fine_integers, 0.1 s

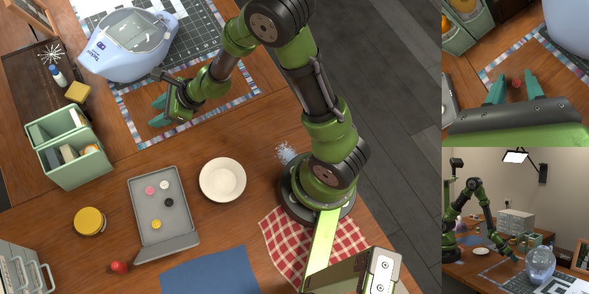R 417 -63 771, 64 17 -75, 26 -97 0, 40. Camera 115 317 1649, 13 -36 -92, -95 -32 -1
41663,-6333,77082,-28307,-3770,-10657,4035

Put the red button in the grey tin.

41696,-6386,76843,-28309,-3762,-10670,4035
